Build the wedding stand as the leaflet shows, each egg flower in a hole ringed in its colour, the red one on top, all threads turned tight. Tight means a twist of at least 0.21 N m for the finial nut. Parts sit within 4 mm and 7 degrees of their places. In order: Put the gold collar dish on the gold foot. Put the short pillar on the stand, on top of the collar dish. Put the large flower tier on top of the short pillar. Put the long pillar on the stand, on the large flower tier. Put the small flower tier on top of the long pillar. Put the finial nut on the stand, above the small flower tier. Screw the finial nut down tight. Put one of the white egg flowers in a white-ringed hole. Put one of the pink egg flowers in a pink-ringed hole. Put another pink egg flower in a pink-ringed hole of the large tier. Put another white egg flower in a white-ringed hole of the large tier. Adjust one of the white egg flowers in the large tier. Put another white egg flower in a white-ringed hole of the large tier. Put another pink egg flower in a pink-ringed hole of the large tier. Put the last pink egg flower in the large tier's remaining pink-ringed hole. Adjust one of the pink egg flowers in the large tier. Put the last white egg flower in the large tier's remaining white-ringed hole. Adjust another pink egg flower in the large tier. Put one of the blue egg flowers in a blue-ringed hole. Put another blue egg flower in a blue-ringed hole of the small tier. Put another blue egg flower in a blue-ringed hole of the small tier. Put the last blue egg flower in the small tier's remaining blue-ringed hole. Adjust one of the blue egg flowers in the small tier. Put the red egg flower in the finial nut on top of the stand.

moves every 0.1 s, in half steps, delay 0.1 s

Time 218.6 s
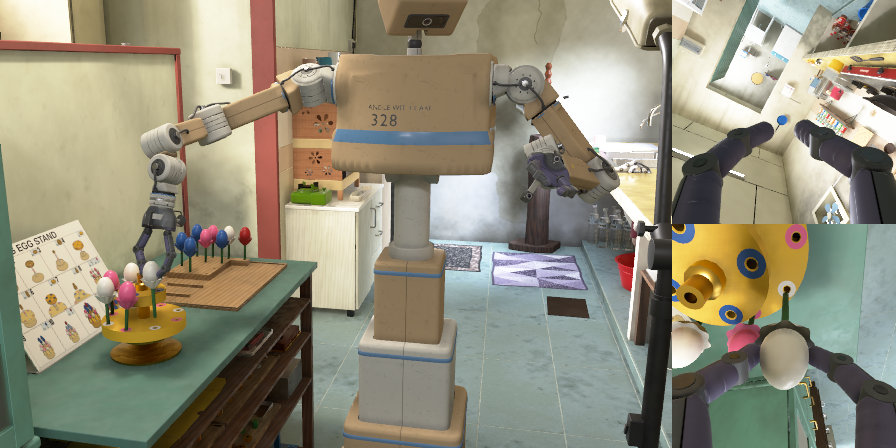C514 R393619626486595473588500452033t500475646i500525646e419541694 L601558566481514403585552491016t500516646i500484647e659572667

R503520499
R503522503499500502500
R503522503
R503522503
R501520503
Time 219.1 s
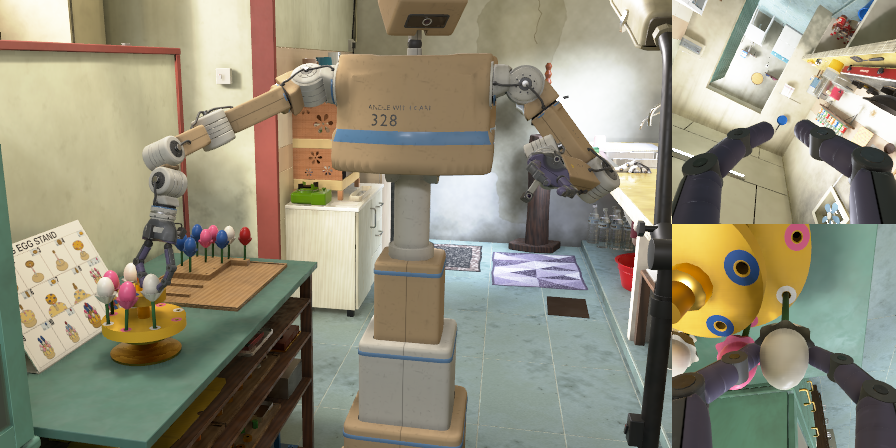C514 R393626625485595474588501452033t500475646i500525646e421544693 L601558566481514403585552491016t500516646i500484647e659572667

hold
R501500503
R503496503
hold
Rt500504499i500495499
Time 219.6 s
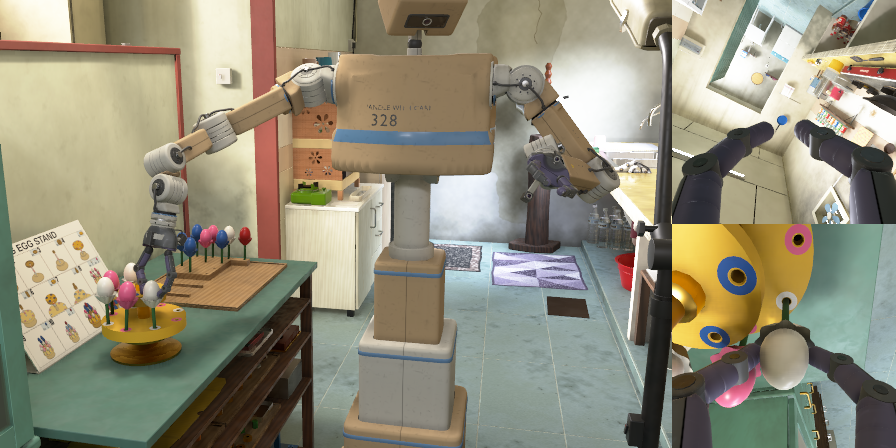C514 R393629625485595474588501452033t500475646i500525646e422545693 L601558566481514403585552491016t500516646i500484647e659572667

Rt500502500i500498500
Rt500499500i500501500
R502494501t500497500i500503500
R501490503t500495500i500505500
R503478503t500492500i500507500
R503462503t500494500i500505500
R503446503498496499500t500497500
